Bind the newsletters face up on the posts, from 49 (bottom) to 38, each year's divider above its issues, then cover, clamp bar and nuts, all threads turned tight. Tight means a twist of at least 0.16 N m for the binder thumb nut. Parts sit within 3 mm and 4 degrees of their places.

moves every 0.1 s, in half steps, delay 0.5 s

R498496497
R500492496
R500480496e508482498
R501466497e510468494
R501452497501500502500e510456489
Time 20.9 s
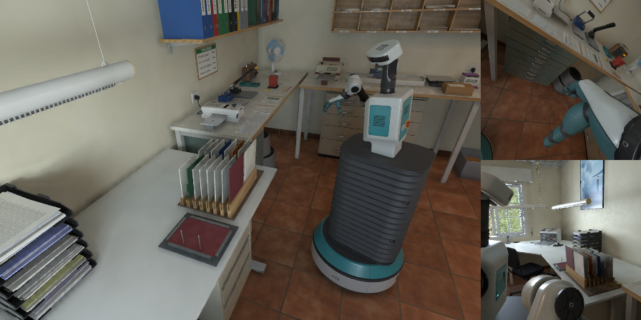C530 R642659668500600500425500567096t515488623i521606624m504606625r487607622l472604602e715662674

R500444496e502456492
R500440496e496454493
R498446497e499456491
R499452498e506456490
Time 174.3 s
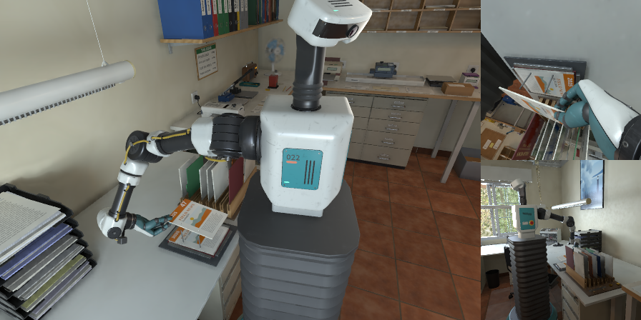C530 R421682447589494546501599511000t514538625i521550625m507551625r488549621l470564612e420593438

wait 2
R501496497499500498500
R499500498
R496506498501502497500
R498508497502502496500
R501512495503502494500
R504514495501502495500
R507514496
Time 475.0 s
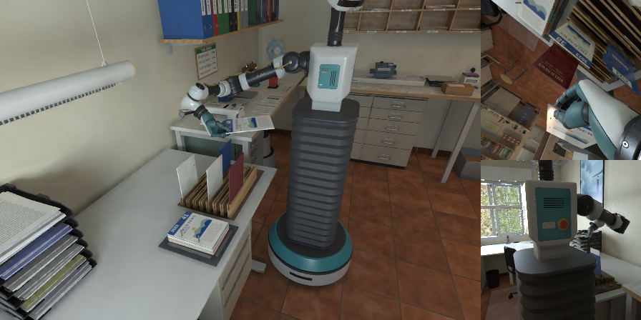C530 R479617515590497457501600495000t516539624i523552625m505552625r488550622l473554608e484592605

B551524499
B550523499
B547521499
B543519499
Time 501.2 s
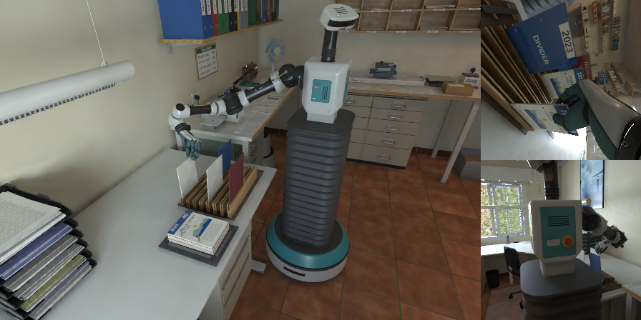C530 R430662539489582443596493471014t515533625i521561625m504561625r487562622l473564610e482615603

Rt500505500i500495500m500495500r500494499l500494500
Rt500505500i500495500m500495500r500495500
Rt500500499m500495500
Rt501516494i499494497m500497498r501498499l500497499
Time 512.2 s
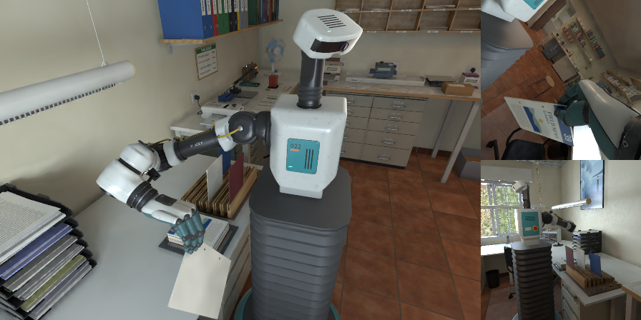C530 R467615355530590469593466490000t516542624i520556626m505553625r488551621l473554608e423608444

B518493502
B513495502
B508497501
hold
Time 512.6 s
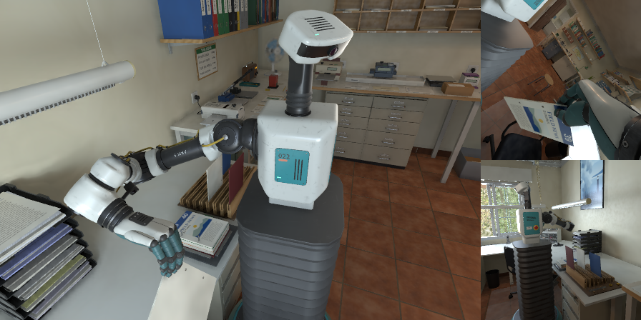C530 R458615342530590469594466492000t516542624i520556626m505553625r488551621l473554608e413607430

hold
hold
hold
hold
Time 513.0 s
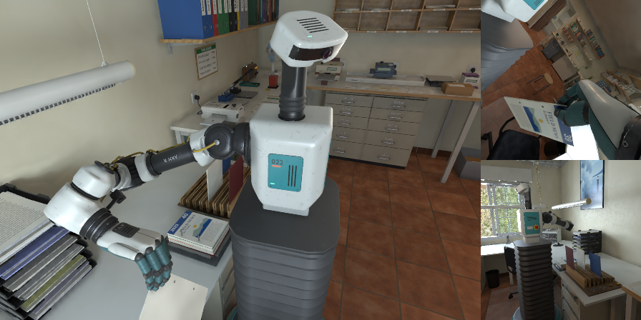C530 R454615335530590470594466492000t516542624i520556626m505553625r488551621l473554608e408607422

R502496499
R503484501e499484505
R503468501e501472502
R504450500e503460501
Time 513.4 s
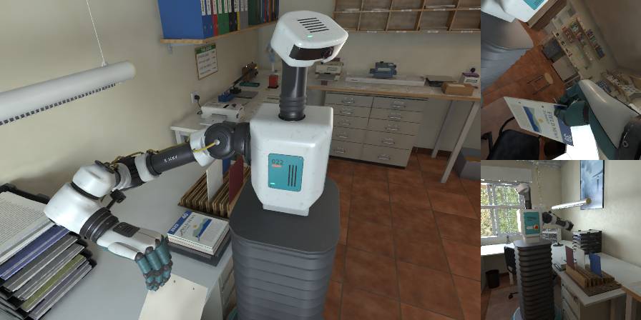C530 R454615335530590469594466492000t516542624i520556626m505553625r488551621l473554608e407607421

R504440500e503452498
R504442500e502452499
R502450499e503454501
R502454499e502454503
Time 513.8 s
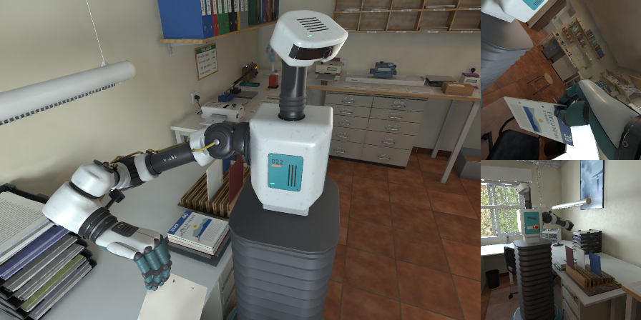C530 R454613335530590470594466492000t516542624i520556626m505553625r488551621l473554608e407607421

R502464499e503458505
Re501472506
hold
hold
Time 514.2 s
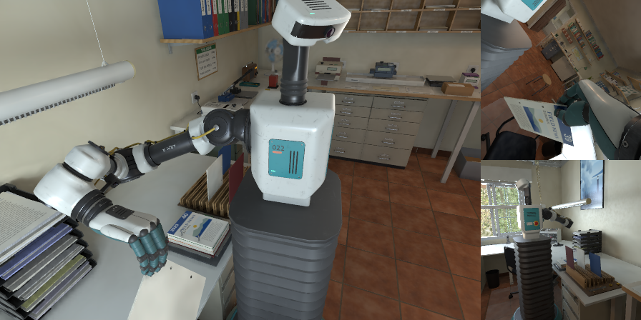C530 R454603335530590469594466492000t516542624i520556626m505553625r488551621l473554608e408599420

hold
hold
hold
R499502503505502501500
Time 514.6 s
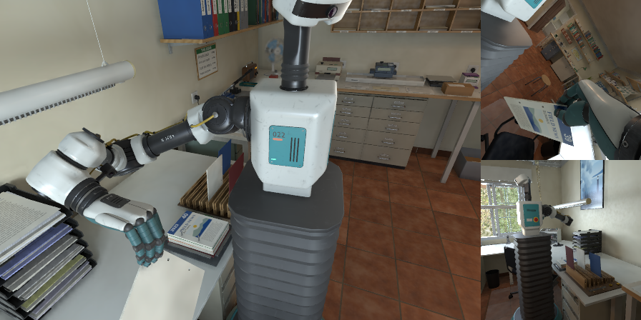C530 R454597335530590470594466492000t516542624i520556626m505553625r488551621l473554608e409592420

R492512507513506502500
R482528517524512505500
R473542525534516506500
R467552535542520508500
R462558541548524511500
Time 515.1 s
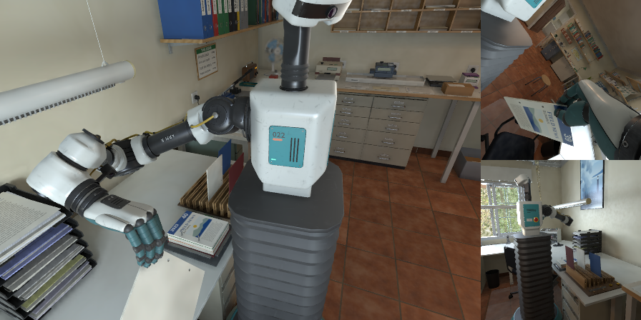C530 R454598335530590470594466492000t516542624i520556626m505553625r488551621l473554608e409593420

R458558548552526513500
R458556550552528513500
R462550553552528513500
R461548556550528514500
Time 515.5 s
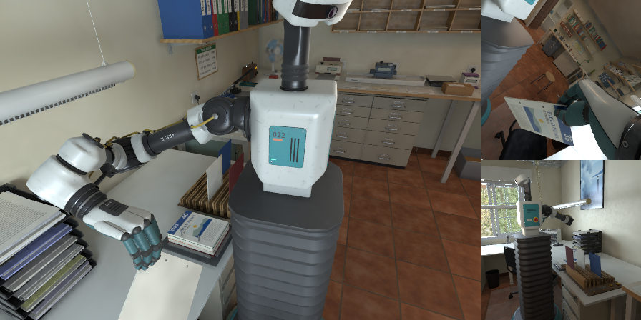C530 R451603339527595481594470481000t516542624i520556626m505553625r488551621l473554608e408591423

R461544556551526516500
R462540557550528517500
R463536559551528519500
R461532560549528520500
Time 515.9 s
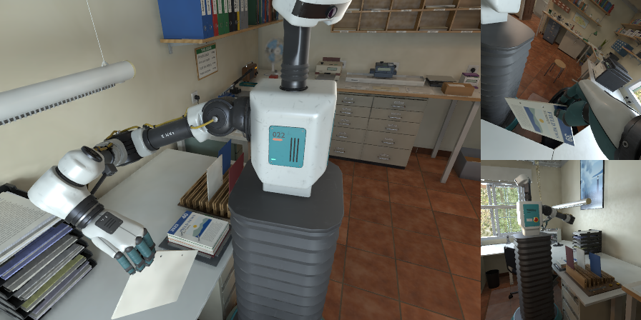C530 R442615349519598510590487458000t516542624i520556626m505553625r488551621l473554608e408588429

R463530559548528523500
R464526561548528523500
R467528559546528519500
R470532555543530514500
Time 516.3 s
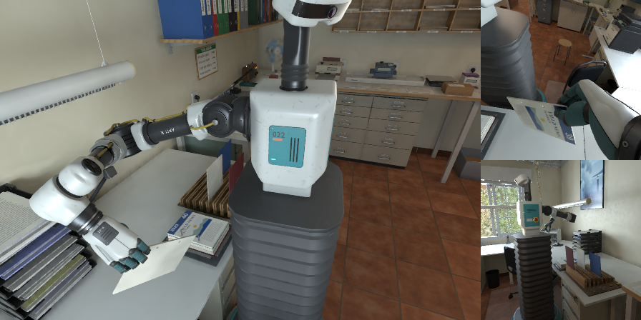C530 R434625361515591539580513441000t516542624i520556626m505553625r488551621l473554608e407583433

R473544553540536509500
R478554553539540503500
R483564554536544498500
R487570556535544493500
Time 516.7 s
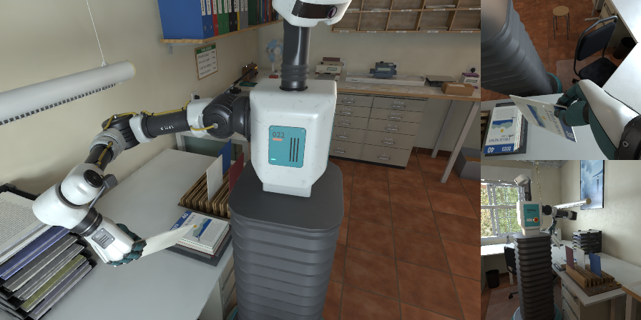C530 R426631374513575565564544436000t516542624i520556625m505553625r488550621l473554608e406577436

R488572563535546493500
R491570568536546495500
R494566576537546497500
R495566582537544497500
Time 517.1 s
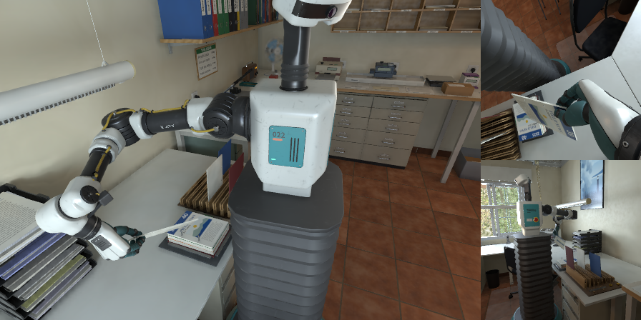C530 R421639386527555579546565439000t516542624i520555625m505553625r488550621l473554608e406576438

R496562588538544498500
R499560593541542499500
R503554600541542499500
R506552605542542501500
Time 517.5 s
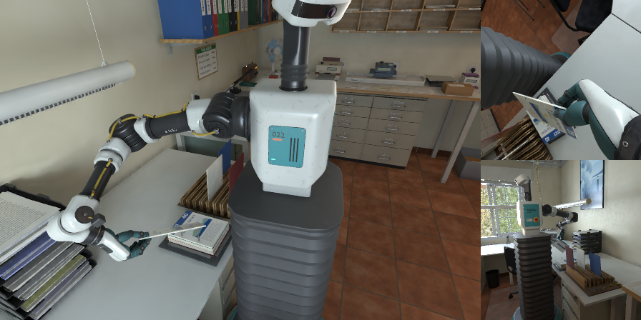C530 R419653398554534577530577444000t516542624i520555625m505553625r488550621l473554608e409583442

R507544610543540502500
R508538609540536502500
R510532596536530502500
R510528580529524502500
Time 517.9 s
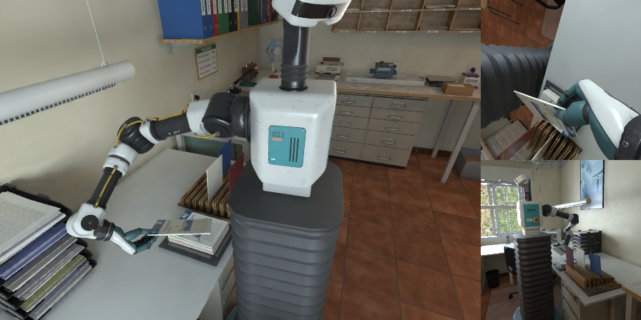C530 R419665414576514563517590459000t516541624i520555625m505553625r488550621l473554608e412587448

R508524553522516501500
R506518529513510502500
R505512509
R505506501
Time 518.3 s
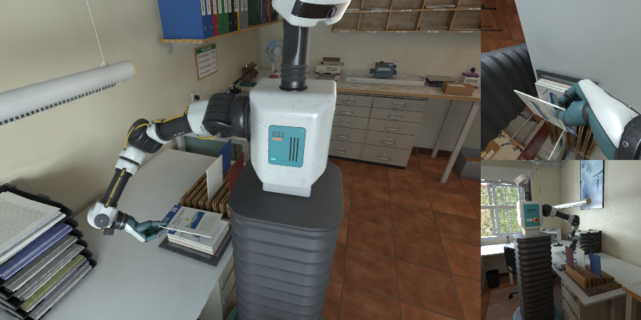C530 R420675435591499541509598482000t516541624i520555625m505553625r488550621l473554608e416591454

hold
hold
hold
hold
